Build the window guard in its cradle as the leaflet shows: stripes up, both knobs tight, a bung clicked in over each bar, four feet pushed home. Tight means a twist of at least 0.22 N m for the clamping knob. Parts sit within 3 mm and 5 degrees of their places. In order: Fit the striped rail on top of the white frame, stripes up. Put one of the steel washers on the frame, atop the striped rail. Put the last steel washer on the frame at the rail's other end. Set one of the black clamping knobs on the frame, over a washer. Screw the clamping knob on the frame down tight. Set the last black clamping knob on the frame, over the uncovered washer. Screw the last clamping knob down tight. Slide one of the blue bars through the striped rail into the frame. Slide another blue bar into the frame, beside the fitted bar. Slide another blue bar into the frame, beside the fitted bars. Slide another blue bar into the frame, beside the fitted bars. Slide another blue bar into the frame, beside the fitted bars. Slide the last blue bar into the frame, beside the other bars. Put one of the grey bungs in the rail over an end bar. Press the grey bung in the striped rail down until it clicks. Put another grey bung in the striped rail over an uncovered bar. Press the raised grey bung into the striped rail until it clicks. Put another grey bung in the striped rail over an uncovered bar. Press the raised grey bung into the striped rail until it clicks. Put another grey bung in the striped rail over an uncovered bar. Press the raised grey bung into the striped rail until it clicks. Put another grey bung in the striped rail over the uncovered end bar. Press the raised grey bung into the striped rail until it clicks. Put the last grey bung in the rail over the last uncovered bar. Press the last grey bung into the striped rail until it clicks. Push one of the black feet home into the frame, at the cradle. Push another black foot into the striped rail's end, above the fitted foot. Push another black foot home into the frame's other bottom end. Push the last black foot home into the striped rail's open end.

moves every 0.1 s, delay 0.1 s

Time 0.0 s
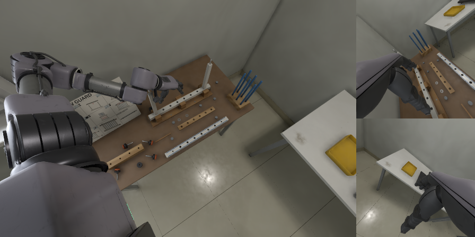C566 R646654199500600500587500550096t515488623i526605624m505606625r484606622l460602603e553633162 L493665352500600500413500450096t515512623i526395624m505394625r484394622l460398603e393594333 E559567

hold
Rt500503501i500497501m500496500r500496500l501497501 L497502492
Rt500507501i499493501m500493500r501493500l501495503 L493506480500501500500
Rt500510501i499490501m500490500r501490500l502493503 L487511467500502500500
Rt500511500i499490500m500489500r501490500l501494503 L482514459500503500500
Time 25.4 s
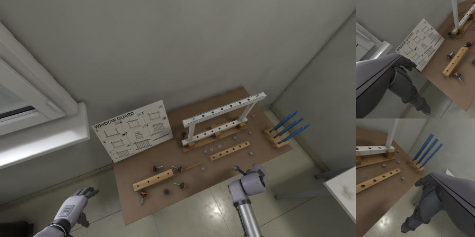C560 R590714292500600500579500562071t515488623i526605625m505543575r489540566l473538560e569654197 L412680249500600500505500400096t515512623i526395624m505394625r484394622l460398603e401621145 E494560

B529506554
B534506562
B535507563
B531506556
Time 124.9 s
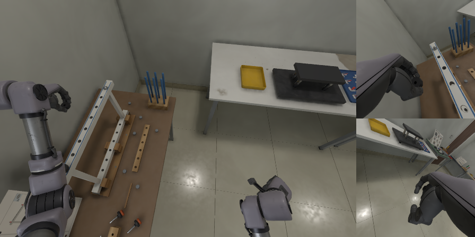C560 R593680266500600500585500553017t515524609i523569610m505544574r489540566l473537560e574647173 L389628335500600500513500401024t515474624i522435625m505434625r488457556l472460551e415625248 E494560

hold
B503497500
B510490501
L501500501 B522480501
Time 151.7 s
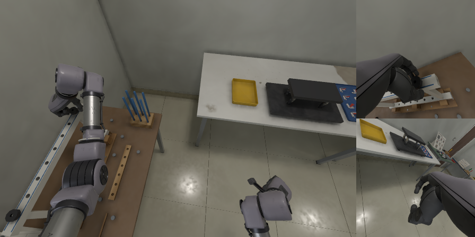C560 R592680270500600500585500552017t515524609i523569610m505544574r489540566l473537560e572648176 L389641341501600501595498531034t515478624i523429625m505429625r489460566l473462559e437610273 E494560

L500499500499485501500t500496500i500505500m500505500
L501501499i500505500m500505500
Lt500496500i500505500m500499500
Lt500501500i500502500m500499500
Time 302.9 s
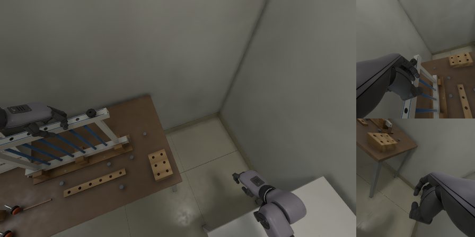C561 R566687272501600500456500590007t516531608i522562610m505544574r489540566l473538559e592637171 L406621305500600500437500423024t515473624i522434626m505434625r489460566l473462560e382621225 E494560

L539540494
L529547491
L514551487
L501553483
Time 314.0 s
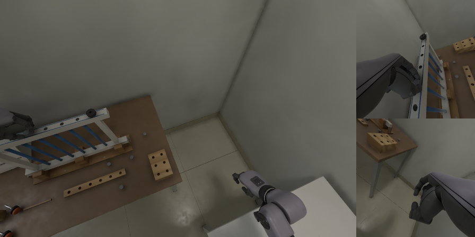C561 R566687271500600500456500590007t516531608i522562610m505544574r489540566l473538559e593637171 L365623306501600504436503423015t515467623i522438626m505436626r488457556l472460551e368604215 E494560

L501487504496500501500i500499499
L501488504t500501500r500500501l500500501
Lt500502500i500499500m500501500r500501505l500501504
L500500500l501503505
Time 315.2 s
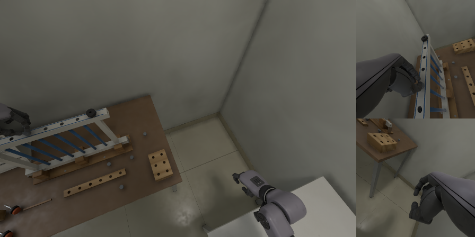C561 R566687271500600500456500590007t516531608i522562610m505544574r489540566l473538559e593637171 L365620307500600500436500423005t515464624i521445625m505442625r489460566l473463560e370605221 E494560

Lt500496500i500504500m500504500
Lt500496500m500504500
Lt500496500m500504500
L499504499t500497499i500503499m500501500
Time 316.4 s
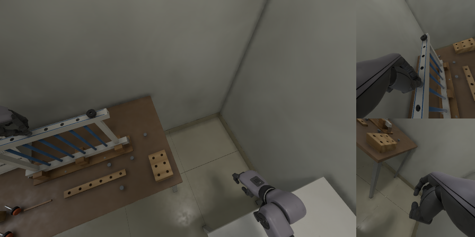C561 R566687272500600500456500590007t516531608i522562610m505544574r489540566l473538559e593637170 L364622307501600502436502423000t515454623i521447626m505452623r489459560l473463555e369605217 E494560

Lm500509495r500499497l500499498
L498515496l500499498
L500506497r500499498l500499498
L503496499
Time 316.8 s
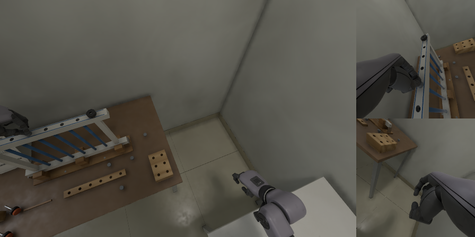C561 R566687272500600500456500590007t516531608i522562610m505544574r489540566l473538559e593637170 L364622307501600501436502423000t515454623i521447626m505452623r488458557l473462552e369605218 E494560

L512487497t502487493i499509495m500503497r500500501l500500501
L524481494t501504499i501494500m500491500r500501505l500501505
L537486487500501501500t500517501i501488500m500486501l500501507
L549496481500502500500t500518502i501488500m500485502r500501506
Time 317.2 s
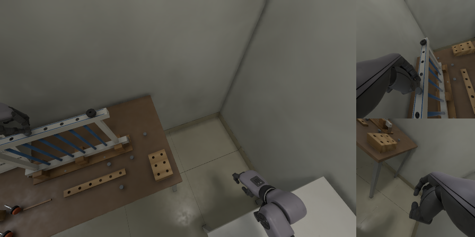C561 R566687272500600500456500590007t516531608i522562610m505544574r489540566l473538559e593637171 L375616304499600501436500423007t515463623i522440626m505441624r489459561l473463558e368603216 E494560

L554508478i501491500m500489502r500501505l500500503
L553516479499502499500
L548525481500503499500
L543532483500503499500
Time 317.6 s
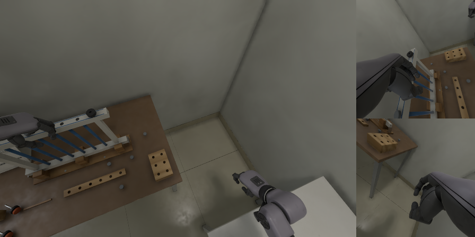C561 R566687272500600500456500590007t516531608i522562610m505544574r489540566l473538559e593637171 L394621296499600500434499425024t515472624i522434625m505434625r489460566l473462559e364600204 E494560

L539540484500503499500
L534546487500503499500
L527551491500503499500
L521554494500503500500
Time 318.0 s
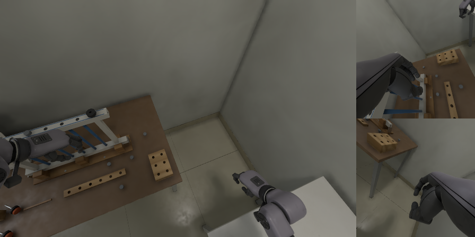C561 R566687271500600500456500590007t516531608i522562610m505544574r489540566l473538559e592637171 L408642290500600500431500428024t515473624i522433625m505434625r489460566l473462559e371614199 E494560

L514556498500503500500
L509557501500504500500
L504558504500504500500
L500556506500505501500
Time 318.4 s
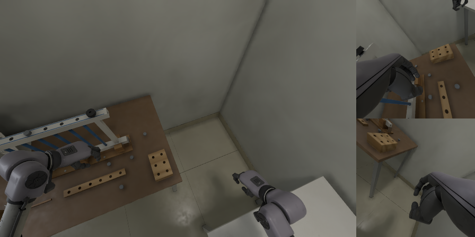C561 R566687271500600500456500590007t516531608i522562610m505544574r489540566l473538559e592637171 L412665291501600500427500432024t515473624i522433625m505434625r489460566l473462559e389635198 E494560

L496556510500505501500
L492555513500505501500
L489554516501506500500
L488548517501506501500
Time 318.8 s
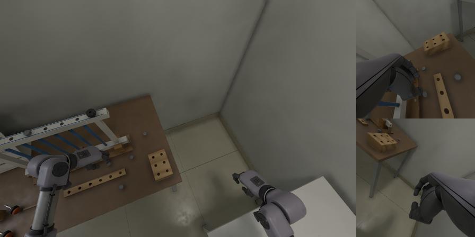C561 R566687271501600500456500590007t516531608i522562610m505544574r489540566l473538559e592637171 L409685295501600500422500437024t515473624i522433625m505434625r489460566l473462559e402643204 E494560

L490537515501505501500
L493526511500503501500
L496513505500502501500
hold
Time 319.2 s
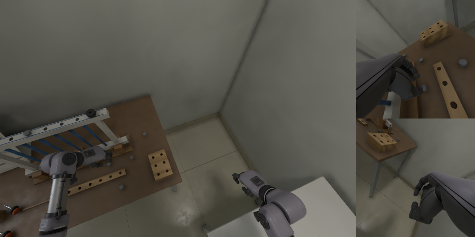C561 R566687271500600500456500590007t516531608i522562610m505544574r489540566l473538559e592637171 L406697300500600500419500442024t515473624i522433625m505434625r489460566l473462559e407645211 E494560

hold
L500500500
hold
hold
L500509500
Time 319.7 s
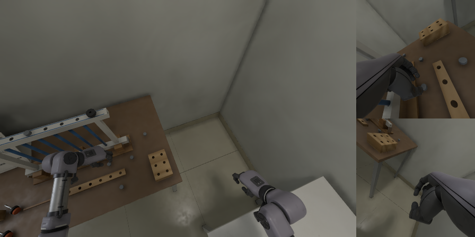C561 R566687271500600500456500590007t516531608i522562610m505544574r489540566l473538559e593637171 L406697300500600500419500442024t515473624i522433625m505434625r489460566l473462559e407645211 E494560

L500519500
L500523500
L500520500
L500515500
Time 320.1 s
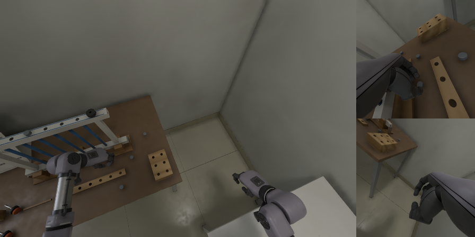C561 R566687271500600500456500590007t516531608i522562610m505544574r489540566l473538559e592637171 L406705300500600500419500442024t515473624i522433625m505434625r489460566l473462559e409646213 E494560

L500512500
L500506500
hold
hold
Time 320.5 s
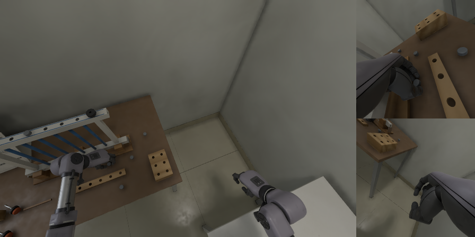C561 R566687271500600500456500590007t516531608i522562610m505544574r489540566l473538559e592637171 L406708300500600500419500442024t515473624i522434625m505434625r489460566l473462559e410646214 E494560

Lt500497500i500504500m500503500
Lt500495500i499505500m500505500
Li499506500m500505500
Lt500496500i499506500m500505500
Lt500496500i499506500m500505500
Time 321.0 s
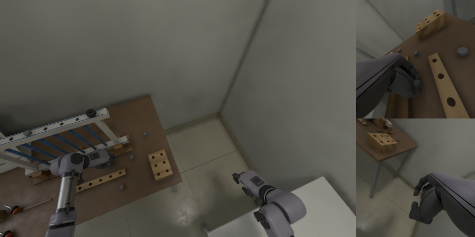C561 R566687271500600500456500590007t516531608i522562610m505544574r489540566l473538559e593637171 L406708300500600500419500442014t515469624i522440626m505439626r489460566l473462559e410646214 E494560

Lt500501500i500502500m500501500
Lt501490497i500505498m500504498r500500499l500500499
Lt502479492i499509496m500509495r500500497l500500497
Lt503471488i499513494m500512493
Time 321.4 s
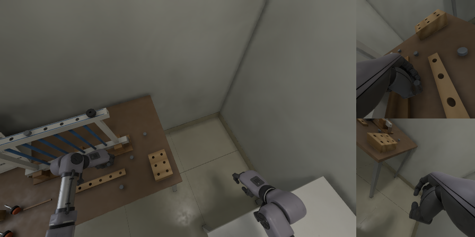C561 R566687271500600500456500590007t516531608i522562610m505544574r489540566l473538559e593637171 L406708300500600500419500442012t515468624i521442625m505440625r489460565l473462558e410646214 E494560

Lt502480493i499509496m500509496r500500497
Lt502482494r500500497l500500498
Lt502483494l500500498
Lm500509496r500500497l500500498
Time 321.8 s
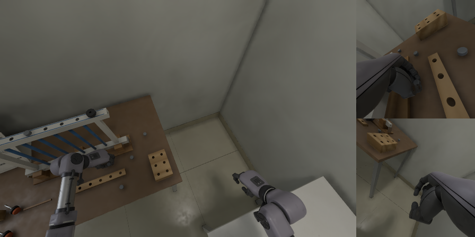C561 R566687271500600500456500590007t516531608i522562610m505544574r489540566l473538559e593637171 L406708300500600500419500442011t515467624i521442625m505440625r489460561l473462555e410646214 E494560

Li499509497r500499497l500499498
hold
L500494500r500499498l500499498
L500484500
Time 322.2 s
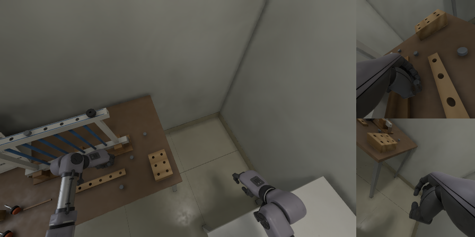C561 R566687271500600500456500590007t516531608i522562610m505544574r489540566l473538559e593637171 L406707300500600500419500442011t515467624i521441625m505440625r488459558l473461553e410646213 E494560

L499472497500499500500
L498461492500498499500r500499499l500499499
L498454488500497499500t501481493
L497449485500496500500t502478492i499511496m500511495r500499499l500499499
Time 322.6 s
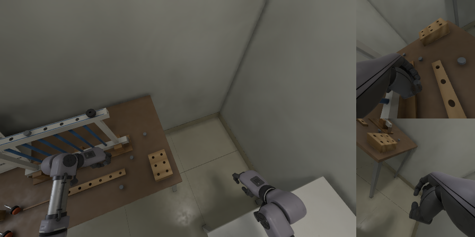C561 R566687271500600500456500590007t516531608i522562610m505544574r489540566l473538559e593637171 L405690297500600500421500439011t515466624i521441625m505440625r488458556l472460552e404644207 E494560

L498445486500496500500t502476490i499513495m500512494r500499499l500499499
L497445488499496499500t503475490m500513494
L496445491499496499500
L495444494500496499500
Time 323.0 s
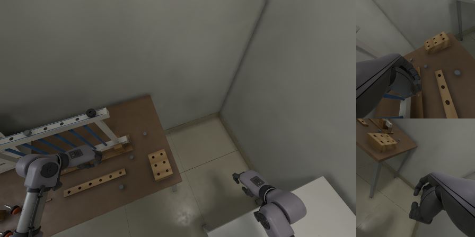C561 R566687272500600500456500590007t516531608i522562610m505544574r489540566l473538559e593637171 L404667292499600500424500435010t515466624i521442625m505440625r488457556l472460551e389635199 E494560

L495444496500497499500
L494444499500497499500
L491444503500496499500
L489445506500496499500
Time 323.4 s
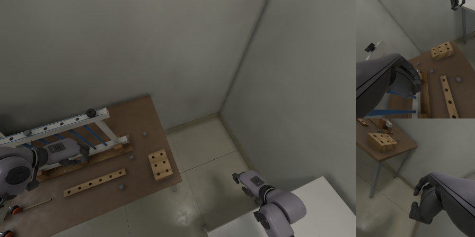C561 R566687271500600500456500590007t516531608i522562610m505544574r489540566l473538559e593637171 L402648292500600501427500431010t515466624i521442625m505440625r488457556l472460551e373617198 E494560

L486445509499496499500
L483448513500496500500
L478454518500496500500
L473459523500496500500
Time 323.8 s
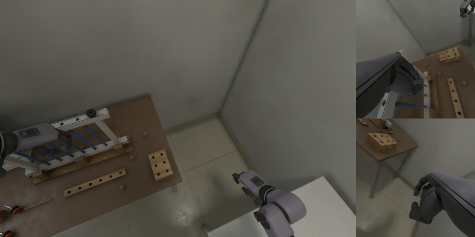C561 R566687271500600500456500590007t516531608i522562610m505544574r489540566l473538559e593637171 L393624298500600500432500427010t515466624i521442625m505440625r488457556l472460551e367605205 E494560

L468469529500496499500
L464482532500496500500
L466495529500496500500
L476504521
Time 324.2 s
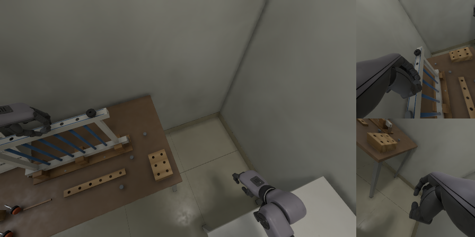C561 R566687272500600500456500590007t516531608i522562610m505544574r489540566l473538559e592637171 L381617309501600501436501423010t515466624i521442625m505440625r488457556l472460551e373610222 E494560

L485508512499499501500
hold
hold
hold
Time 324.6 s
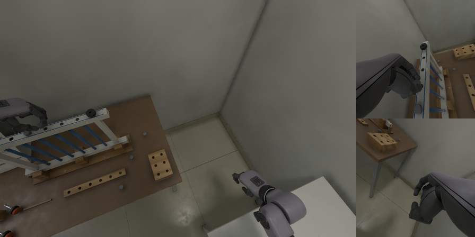C561 R566687271500600500456500590007t516531608i522562610m505544574r489540566l473538559e592637171 L378619312501600500436500423010t515466624i521442625m505440625r488457556l472460551e376611227 E494560

hold
hold
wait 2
L499506500502500500500
L499511500504500500500
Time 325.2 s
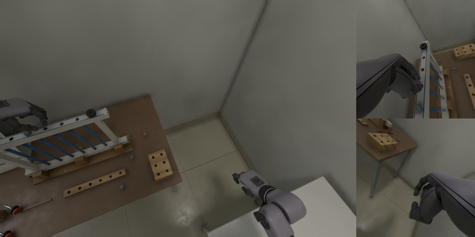C561 R566687272500600500456500590007t516531608i522562610m505544574r489540566l473538559e593637171 L378620312500600501436501423010t515466624i521442625m505440625r488457556l472460551e375611226 E494560

L499513499
L499510499502499500500
L499509499
L498509498
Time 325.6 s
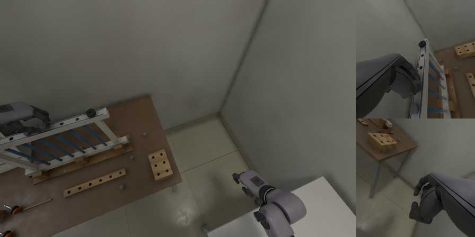C561 R566687272500600500456500590007t516531608i522562610m505544574r489540566l473538559e593637171 L377624312500600504437504423010t515466624i521441625m505440625r488457556l472460551e374612222 E494560

L499509498
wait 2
L499508498
L498509498
hold
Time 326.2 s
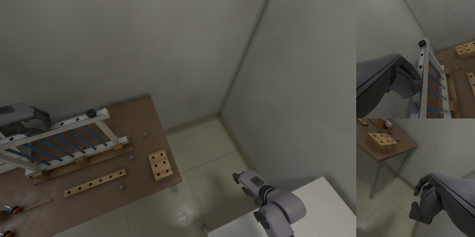C561 R566687272500600500456500590007t516531608i522562610m505544574r489540566l473538559e593637171 L377624312500600505437504423010t516465623i522441625m505439625r488457556l472460551e374612221 E494560

hold
L500504498
L500500499499500499500t502482493i499511496m500510496
L500499500t501494498i500504499m500503499
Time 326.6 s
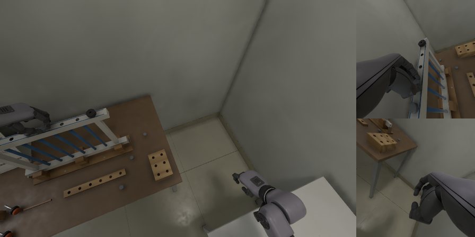C561 R566687271500600500456500590007t516531608i522562610m505544574r489540566l473538559e593637171 L377624311501600504437504423010t516465623i522441625m505439625r488457556l472460551e374612221 E494560

Lt500501500i500499500m500499500
hold
Li500499500m500499500
Lt500500499i500499500m500499500
Lt500501500i500499500m500499500
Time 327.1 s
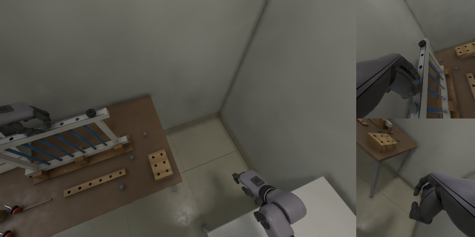C561 R566687271500600500456500590007t516531608i522562610m505544574r489540566l473538559e593637171 L377624312501600504437504423015t516468623i522438626m505437625r488457556l472460551e374612222 E494560

L500495501499500501500i500499500
L501490502498500501500m500499499
L501489503497500501500
L501492503i500499500m500501500r500501504l500501503
Lt500501501m500500501r500501505l501502505
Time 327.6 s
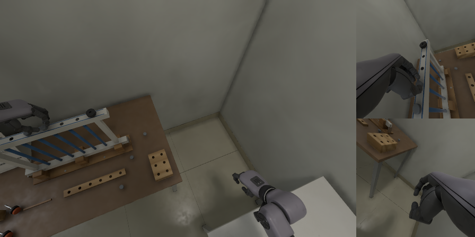C561 R566687271500600500456500590007t516531608i522562610m505544574r489540566l473538559e592637171 L377620312500600501437501422017t516468624i522438626m505436625r488457556l472460551e376612227 E494560

L500499500499500500500t499501501i500499500r500501505l501502506
Li500499500r500501505l500501505
Lt499498500i500504500m500504500r500502506l500501504
Lt500495500i499506500m500506500
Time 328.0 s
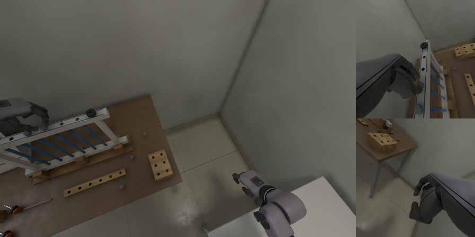C561 R566687272500600500456500590007t516531608i522562610m505544574r489540566l473538559e593637171 L377620312500600500437500422017t515469624i522437626m505437626r489459564l473462558e376612227 E494560

Lt500495500
Lt500495500i499506500m500506500
Lt500495500i499506500m500506500
Lt500495500i499506500m500506500
